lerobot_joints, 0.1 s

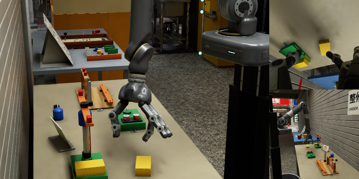R joints 24 47 14 127 -45 -8 -94, 517 -11 105, 26 21 -94, -62 78 0, 81, tips 0 -53 176, 30 124 157, 0 51 178, -30 125 157. Torso joints 883. Base. Camera 1268 1161 714, -52 -80 -31, -84 55 -1
{"j1.pos": 23.7, "j2.pos": 46.7, "j3.pos": 14.2, "j4.pos": 127.4, "j5.pos": -44.6, "j6.pos": -8.3, "j7.pos": -94.2, "grip.pos": 53, "thumb_x.pos": 0.0, "thumb_y.pos": -53.2, "thumb_z.pos": 175.7, "index_x.pos": 30.3, "index_y.pos": 124.4, "index_z.pos": 157.0, "middle_x.pos": 0.0, "middle_y.pos": 51.5, "middle_z.pos": 178.0, "ring_x.pos": -30.3, "ring_y.pos": 125.0, "ring_z.pos": 156.5, "t1.pos": 882.9, "forward.pos": 0.0, "left.pos": 0.0, "turn_left.pos": 0.0}

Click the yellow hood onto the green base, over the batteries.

{"j1.pos": 22.1, "j2.pos": 49.0, "j3.pos": 17.2, "j4.pos": 125.9, "j5.pos": -49.3, "j6.pos": -8.0, "j7.pos": -96.7, "grip.pos": 54, "thumb_x.pos": 0.0, "thumb_y.pos": -53.5, "thumb_z.pos": 175.8, "index_x.pos": 30.3, "index_y.pos": 125.3, "index_z.pos": 156.7, "middle_x.pos": 0.0, "middle_y.pos": 52.0, "middle_z.pos": 177.8, "ring_x.pos": -30.3, "ring_y.pos": 124.3, "ring_z.pos": 156.4, "t1.pos": 882.8, "forward.pos": 0.0, "left.pos": 0.0, "turn_left.pos": 0.0}
